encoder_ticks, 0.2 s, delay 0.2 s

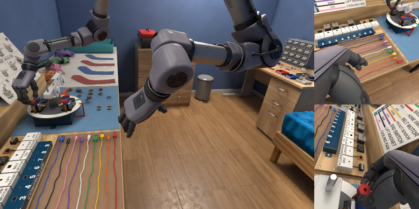R joints -10 29 92 58 -57 -42, 382 -370 140, -7 7 -99, 82 58 -2, 16, tips 14 31 124, 22 63 125, 5 61 124, -11 40 61, -27 38 55. L joints -35 26 138 51 -86 0, 180 211 269, -53 -26 -81, -77 55 32, 96, tips 15 12 123, 26 -105 124, 5 -106 125, -16 -106 122, -40 -102 103. Torso joints 772. Base. Camera 493 598 568, -60 -65 -46, -75 66 5
1939,2383,3097,2703,1399,1565,16,14,31,124,22,63,125,5,61,124,-11,40,61,-27,38,55,1655,2341,3614,2632,1071,2049,96,15,12,123,26,-105,124,5,-106,125,-16,-106,122,-40,-102,103,772,0,0,2048

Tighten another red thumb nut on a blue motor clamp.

1878,2206,3155,2087,1479,2293,1,18,47,118,21,54,122,5,56,122,-12,42,56,-27,39,52,1655,2340,3615,2631,1070,2048,96,15,12,123,26,-105,124,5,-106,125,-16,-106,122,-40,-102,103,772,0,0,2048
